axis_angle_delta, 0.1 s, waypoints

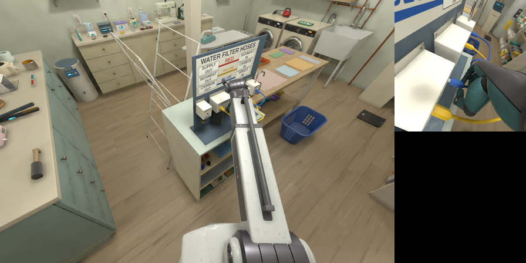R 731 -31 1093, 14 31 -94, 52 -83 -20, 0, tips 16 37 104, 18 62 105, 7 34 80, -9 30 73, -18 31 64. Base. Head 0 49. Camera 31 169 1682, 66 0 -75, 0 -100 0

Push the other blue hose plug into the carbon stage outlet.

position: 0.2 0.3 0.1; rotation: -0.39 0.66 -0.64 0.8; gripper: 0.5; thumb: 0.2 -0.6 0.1; index: 0.0 0.1 0.0; middle: 0.0 0.1 0.4; ring: -0.1 0.1 0.5; little: 0.0 0.1 0.5
base: 0.0 0.0 -0.1
head: 0.2 -1.0
